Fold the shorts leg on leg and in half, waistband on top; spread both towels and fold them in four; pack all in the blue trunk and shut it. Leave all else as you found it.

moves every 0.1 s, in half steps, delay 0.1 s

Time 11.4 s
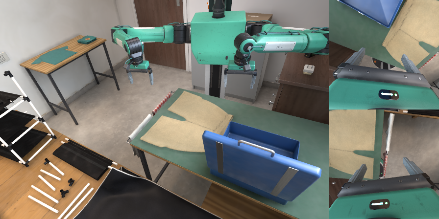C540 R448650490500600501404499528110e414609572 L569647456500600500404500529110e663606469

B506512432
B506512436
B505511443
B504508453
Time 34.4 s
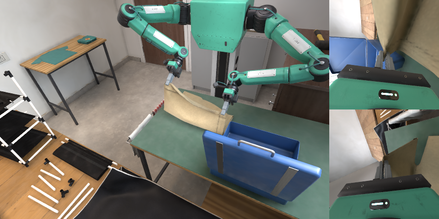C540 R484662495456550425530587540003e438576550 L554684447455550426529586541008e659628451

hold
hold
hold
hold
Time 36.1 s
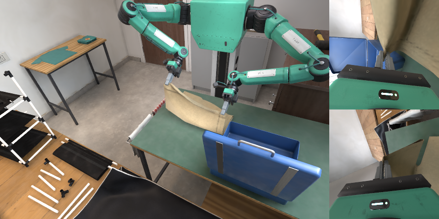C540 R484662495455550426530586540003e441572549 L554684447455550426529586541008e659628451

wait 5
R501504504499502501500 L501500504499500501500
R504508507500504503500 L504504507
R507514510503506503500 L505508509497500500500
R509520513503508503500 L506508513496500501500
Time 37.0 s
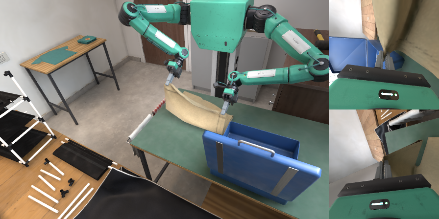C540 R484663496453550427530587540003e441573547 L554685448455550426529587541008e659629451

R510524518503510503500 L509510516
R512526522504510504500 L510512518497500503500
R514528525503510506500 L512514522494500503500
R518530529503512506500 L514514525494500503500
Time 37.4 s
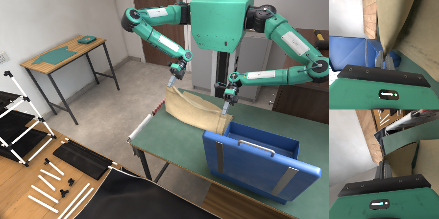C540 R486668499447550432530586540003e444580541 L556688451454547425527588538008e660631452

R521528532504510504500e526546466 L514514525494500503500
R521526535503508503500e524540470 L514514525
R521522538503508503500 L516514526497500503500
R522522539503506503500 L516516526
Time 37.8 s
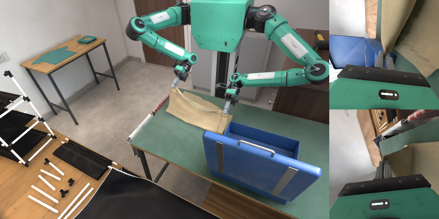C540 R491675506441550437530586540003e449590534 L559691456453544423526590536008e660636454

R524522538500506503500e531536469 L516518526500500500500
R522524539500506503500e544522460 L516522526503500497500
R522526536503504500500e549516461 L516522526506500495500
R522528534504504499500e548516467 L516524526507500496500
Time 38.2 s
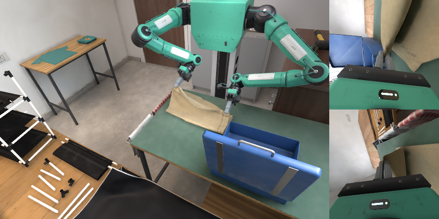C540 R495680514438550440531587540003e457598527 L563696461454545424526589537008e662639456

R521530535e546516467 L513522523507500496500
R521530535503502497500e548516470 L510518518507500496500
R520532534503502497500e552518471 L509516516509500495500
R518532532504502499500e544522477 L508514515509500495500
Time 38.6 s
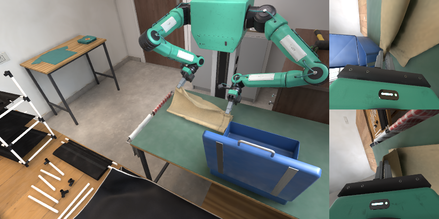C540 R500686520438552442533585541003e467602520 L565700465455551426529586541008e662640457

R520534534504502499500e523542490 L506514513509500495500
R518534532503502497500e503554503 L505512512510500493500
R517534531504502496500e495554510 L504510510510500493500
R517536531507500496500e491550511 L504512510510500493500
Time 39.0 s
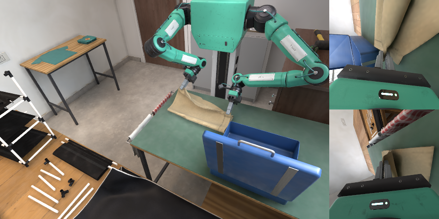C540 R504694527438555444535583543003e474611517 L567704467458558430533582548008e663640457

R518538529510500493500 L505512509510500493500
R517538531512500492500 L505508509509500495500
R514536528512500492500e495528510 L502506509509500495500
R513532523512500492500e488526514 L501506507509500495500
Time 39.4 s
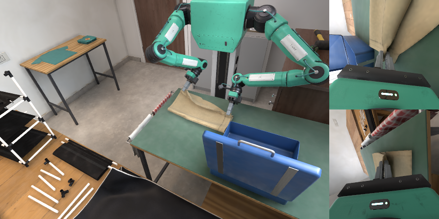C540 R508702533440562449538578549003e473620519 L568706469460564435536577553008e663639457

R510528520510500493500 L501504504507500496500
R509522516507500496500 L501502504504500496500
R506518513506500497500 L500500503503500497500
R505512509504500496500 L500500503503500497500
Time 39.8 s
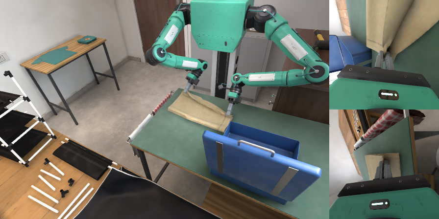C540 R510708536443567453541573555003e472626521 L568707470462569438539573557008e663639457

R503506506
hold
hold
hold
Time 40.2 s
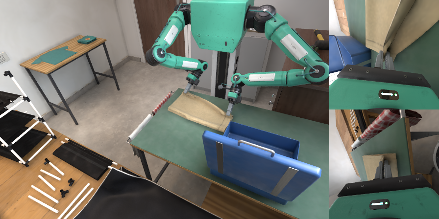C540 R511709537444569454542572556003e472627522 L568708470463570439539572557008e663638457

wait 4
R499498501500500500505
L499496501
R497498500500500500511 L499496499500500500509
R497494500 L497494497
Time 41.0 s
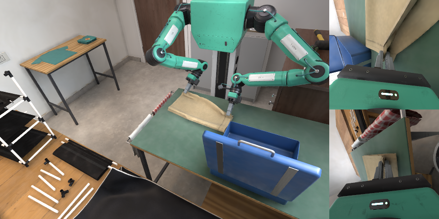C540 R511709537444569454542571556007e472626522 L568708469463570439539572557008e663638457

R499492499499500501509 L497492500500500500510
R500490500500500500500 L499490501
R501490501501500499503 L500488503501500499503e497490494
R504488504504500496500 L503486506506500497500e496484493
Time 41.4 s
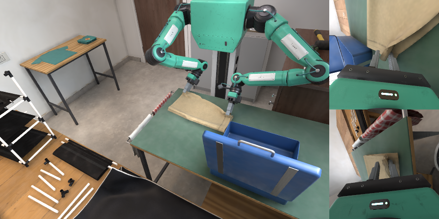C540 R511708536444569454542572556027e472625521 L568706469463570439539572558027e663638456

R508486509509500495504 L505484512509500495503
R512482513510500493500 L508482517510498493500
R515480513510500493503 L509480519510498493504
R512478511513500494500 L508476515513500494500
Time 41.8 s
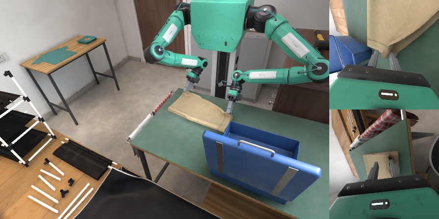C540 R512705537446573458544567560034e470622522 L569703471465574443541567562033e663635455

R508476509516500491503 L505474509516500491503
R502474509522500485500 L501472507522500485500
R498472507528500483503 L500470506528500483503
R494466505531500480500 L499466501532500482500
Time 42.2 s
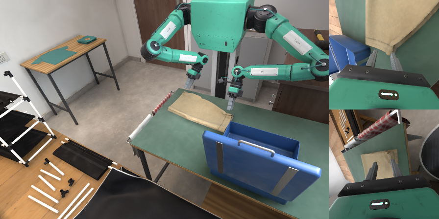C540 R514700539452582468549555567040e464616523 L570698473471583453546556569040e663630453

R493462504531500480500 L497462500532498482500
R493464501528500483500 L496462498528498483500
R493470501522500485500 L496468498522500485500
R496480501512500492500 L499480499513500494500
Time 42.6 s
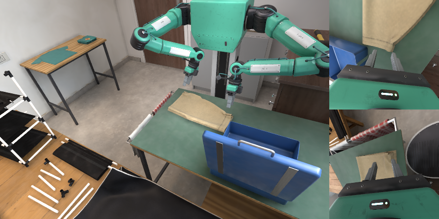C540 R513693539464592487554532577043e452601531 L570691472483595472552532579043e662621450

R499492501503500497503 L501492501504500499503
hold
R500500503
hold
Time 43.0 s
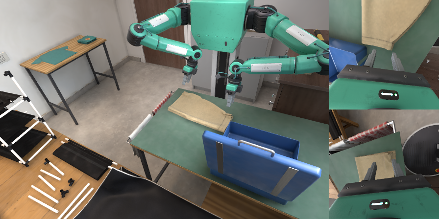C540 R513690539467594492556526579046e448598534 L570689472486596478553526581046e662619450

hold
hold
R503498497501498499500 L504498499501502499500
R506498492503494497500 L510494493501504499500
R511498485504490499500 L518492487500508497500e521480505
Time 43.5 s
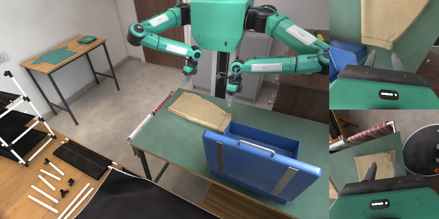C540 R513690539468594492555525580046e448598534 L570689472486597479554525580046e663618450

R514498479504486499500 L522490483500510497500
R517496474504482496500 L528488480503510497500
R518496470506478495500 L532486476504512496503
R522496461506474495500 L535484471503516494500
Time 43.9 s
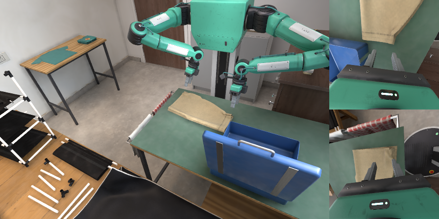C540 R516690533470595492546521586046e450596533 L576687467487597481560523577047e669614452

R526498457507472493503 L537482466503518494500
R529498455507470493500 L540482464505518493500
R529498455509470495500e521484484 L540482464506518495500
R531498453509470495500e522482483 L537480464504520496500
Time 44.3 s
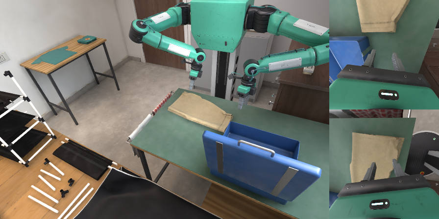C540 R522690524476597492527514595049e453593530 L584683459489598485570518569049e679609457

R532498452507470493500 L537480464503520494504
R532498452507470493500 L536480465503518494500
R532496452509470492503 L533482465505518493500
R534498451509470492500 L533482462505518493500
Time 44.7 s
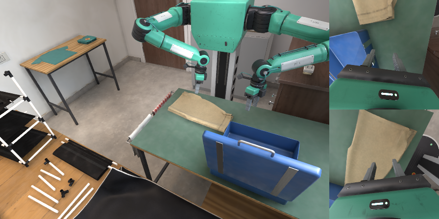C540 R528690513482598494505507600049e458590526 L592680451491599490580514558053e687605462

R534498451507470493500 L533482462503518494503
R534498451507470493500 L532480463503518494500
R536498451507470493500 L530480465503520494500e508486506
R536500451509470495500 L529480463505520493500
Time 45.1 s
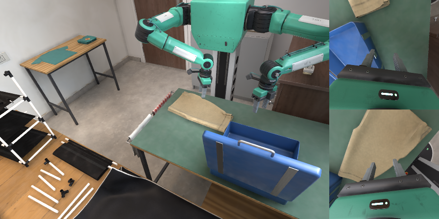C540 R536690502488599498483500598052e463590523 L599676442494600494588508547056e691603466

R535498449509470495503 L527482465505518493500
R537498448507470493500 L527482465503518494500
R536500451507470493500 L526482466504518496504
R537500448507468496500e544516477 L524480464505518493500
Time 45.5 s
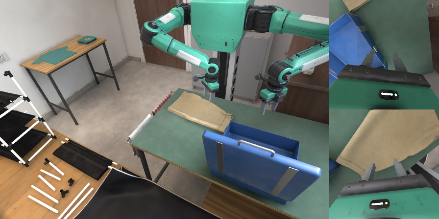C540 R544690490492600502461495592055e469593519 L605673434497600498594503534056e692601467

R537504448506468497500e546516477 L523480466503520494500
R538512447504468499500e554522476 L522480464502520496500
R539522445506470500503 L520480463501520499500
R539528445504470502500 L517480463500520500500
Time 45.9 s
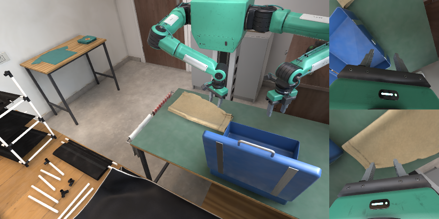C540 R552692478492600506441491580055e479597514 L610669426501600500598499520060e692600467

R538534444504470502500 L516482464500518500500
R534534451501472501500 L511484468500516500500
R530532456501476501500 L507484472499516499500
R526528463501480501500 L507486478497514500500
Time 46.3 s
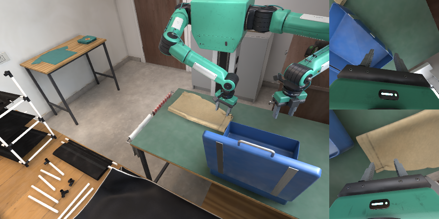C540 R560700466490599508425487565058e493605509 L613666417500600501600499506060e692599466

R523524471501482501500e547540495 L505488482499510501500
R517516480500486500500e530540500 L505490487500508500500
R511510485500492500500e523534501 L502492490
R505504493500496500500 L499496496500502500500
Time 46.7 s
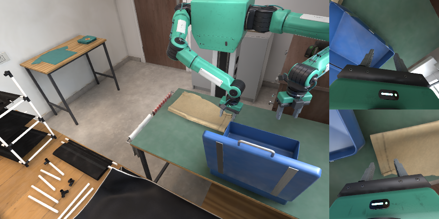C540 R564705460488599508418486555058e502613508 L614664413501600500600499498060e691599465

hold
hold
hold
L500496503
hold
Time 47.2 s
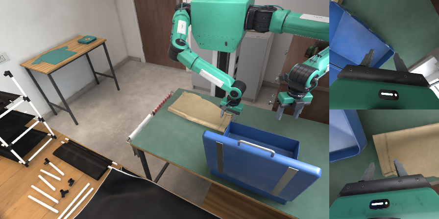C540 R565705459488599508417486554058e504615508 L614663413500600501600500498060e691599465

hold
L500498503
hold
R499498501
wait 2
R500502506
R500508506
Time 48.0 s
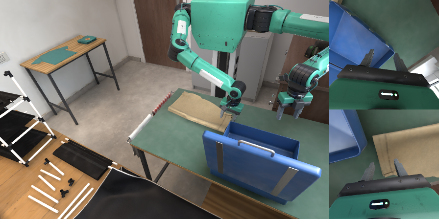C540 R565705459488599508417486554058e504615508 L614664413500600501600500498060e691599465

R501514504
R501514504497500500500
R501514504e503520503
R501516504e504528504
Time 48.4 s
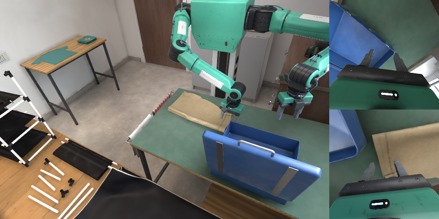C540 R565708460488599507417486554058e504617508 L614664413500600501600500498060e691599465

R501514504e507530505
R500510503e503522506
Re501516504
R500500503
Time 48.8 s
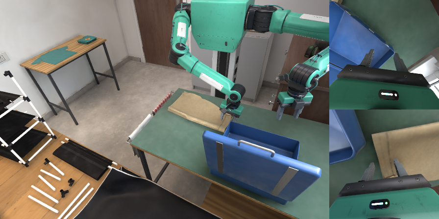C540 R565711460488599507417486555058e504621509 L614663413500600500600500498060e691599465

hold
hold
R500500503
R500502503
R500502503
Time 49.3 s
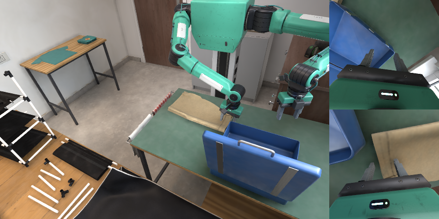C540 R565712460488599507417486555058e504622510 L614664413500600500600500498060e691599465

R500502503
R497504503
R497504503
R498502504
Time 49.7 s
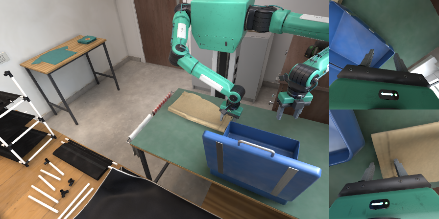C540 R565713460488599507417486555058e504623510 L614664413500600501600500498060e691599465

R500502503
R500502503
hold
R500500503500500500503
R500500503500500500503
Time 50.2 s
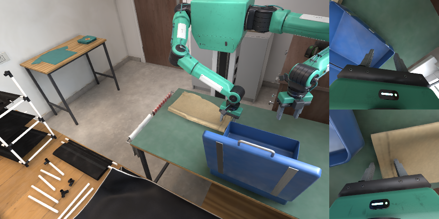C540 R565713460488599507417486555058e504623510 L614663413500600500600500498060e691599465

hold
hold
hold
R498502504500500500493
R497502506
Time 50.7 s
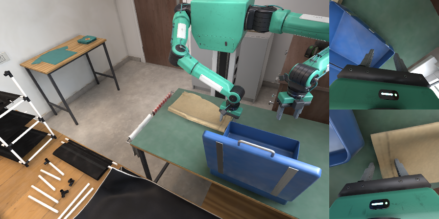C540 R565713460488599507417486555060e504623510 L614664413500600500600500498060e691599465

R493502507500500500487
R491500508
R490500507500500503493
R490500507
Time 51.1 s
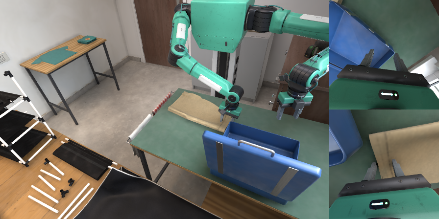C540 R564714461489599507417487555040e502623510 L614664413500600501600500498060e691599465

R491500508500500500490
R490502507500500500490
R490502507500500500494
R490502507
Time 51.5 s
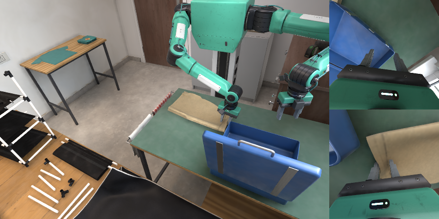C540 R563714462488599507417486554026e501623510 L614663413500600500600500498060e691599465

R491504508500500500492
R491502508
R491502508500500500492
R490502507
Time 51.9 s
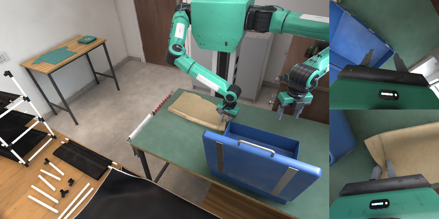C540 R561713462488599507417486554013e499623511 L614664413500600501600500498060e691599465

R490504507500500500494
R490504507500500500494
R490504507
hold
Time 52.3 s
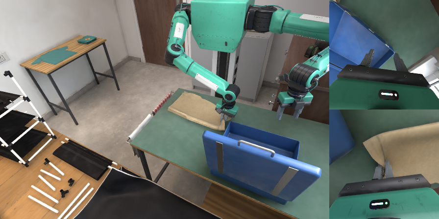C540 R560713463489599507417487554008e498622511 L614664413500600500600500498060e691599465

R494502505
hold
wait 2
R497494503499500499500
R493490504496500496500
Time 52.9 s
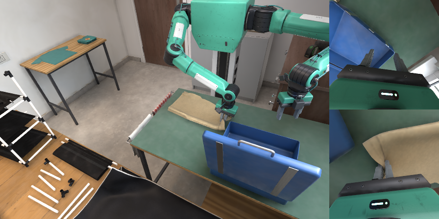C540 R560713464489599507417487554008e497622511 L614664413500600500600500498060e691599465

R490486504495500491500
R491480505493500490500
R490470507491500487500
R490462509488500484500
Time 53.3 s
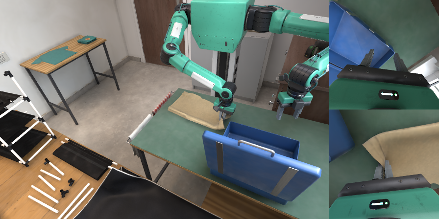C540 R559710464494600503417493555007e491620512 L614664413500600501600500498060e691599465

R484458512487500480500
R479458516487500477500
R475456517486500475500
R474456519483500475500
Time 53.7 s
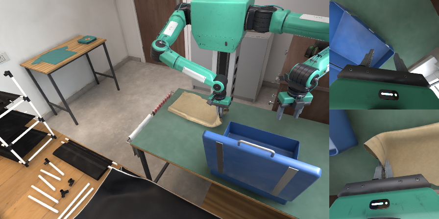C540 R555702466508599494417510554007e476616517 L614664413500600501600500498060e691599465

R471456521483500475500
R469458523484500474500
R466462522484500474500
R466464522486500475500
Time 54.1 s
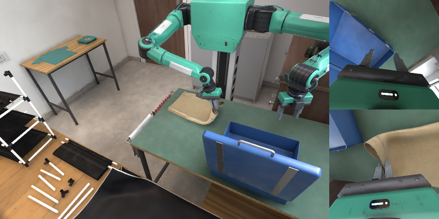C540 R549693470526595482421532552007e459615527 L614663413500600501600500498060e691599465

R465464524483500475500
R463466525483500475500
R462468526484500474500
R460470528484500474500
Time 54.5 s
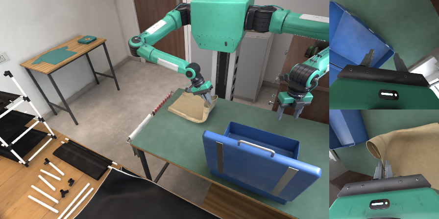C540 R542685475543585471428552547007e444617542 L614664413500600501600500498060e691599465

R460474528484500477500
R459476529483500475500
R459480529484498474500
R460482528486500475500e467508576
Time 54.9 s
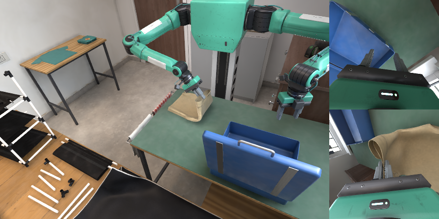C540 R534680481558572461440569539007e432621560 L614664413500600501600500498060e691599465

R475490517489500485500
R491496508
hold
hold
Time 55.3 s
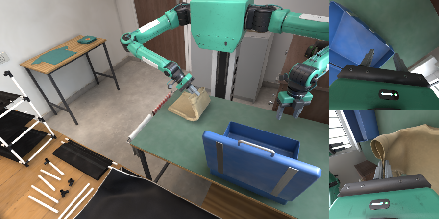C540 R528678484565562457448578534007e427622571 L614663413500600500600500498060e691599465

hold
hold
hold
R501498504
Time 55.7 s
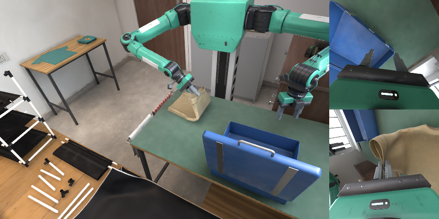C540 R528678484565562457448578534007e427622571 L614664413500600501600500498060e691599465

hold
hold
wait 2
R491500508499500499500
R482502516497500494500
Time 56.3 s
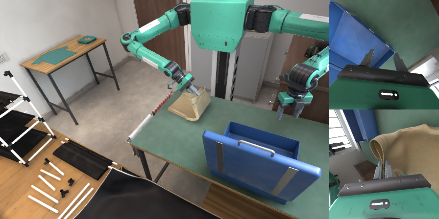C540 R528678484565562457448578534007e427622571 L614664413500600501600500498060e691599465

R472504526496500493500
R465508529495500491500
R460512533493500490500
R459516535493500490500
